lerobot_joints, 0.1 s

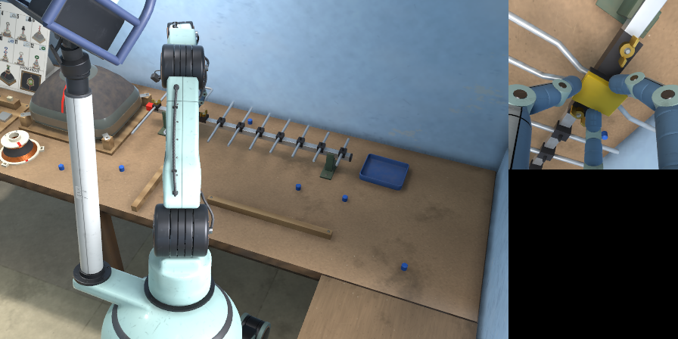R joints -29 34 69 -7 66 28, 524 282 842, 1 0 -100, 100 5 1, 33, tips 0 -22 146, 22 14 146, -23 14 146. Torso joints 110. Base. Camera -751 -471 1915, 68 28 -68, 38 -92 0
{"j1.pos": -28.7, "j2.pos": 33.5, "j3.pos": 69.0, "j4.pos": -6.6, "j5.pos": 66.1, "j6.pos": 28.2, "grip.pos": 23, "thumb_x.pos": 0.0, "thumb_y.pos": -21.7, "thumb_z.pos": 146.2, "index_x.pos": 21.6, "index_y.pos": 13.6, "index_z.pos": 146.2, "middle_x.pos": -23.0, "middle_y.pos": 13.6, "middle_z.pos": 146.2, "t1.pos": 110.3, "forward.pos": 0.0, "left.pos": 0.0, "turn_left.pos": 0.0}

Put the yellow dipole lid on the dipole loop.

{"j1.pos": -28.7, "j2.pos": 33.8, "j3.pos": 69.4, "j4.pos": -6.6, "j5.pos": 65.5, "j6.pos": 28.2, "grip.pos": 13, "thumb_x.pos": 0.0, "thumb_y.pos": -15.3, "thumb_z.pos": 143.8, "index_x.pos": 9.0, "index_y.pos": 8.9, "index_z.pos": 141.2, "middle_x.pos": -10.8, "middle_y.pos": 8.9, "middle_z.pos": 141.9, "t1.pos": 110.3, "forward.pos": 0.0, "left.pos": 0.0, "turn_left.pos": 0.0}
